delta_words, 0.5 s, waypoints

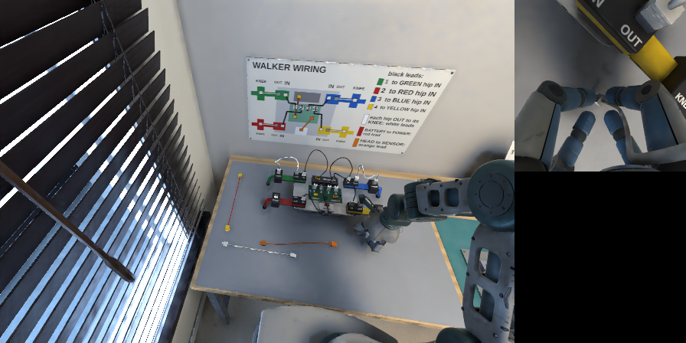R 391 768 391, 5 98 21, 98 -1 -19, 21, tips 0 -20 157, 22 0 157, 0 20 157, -22 0 157. Base. Camera 806, 0 75 66, 100 0 0

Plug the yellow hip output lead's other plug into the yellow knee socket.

R right 1 down 15 away 1 tipnear 1 cw 2 close 1t500500500i500500500m500500500r500500500 B500500500
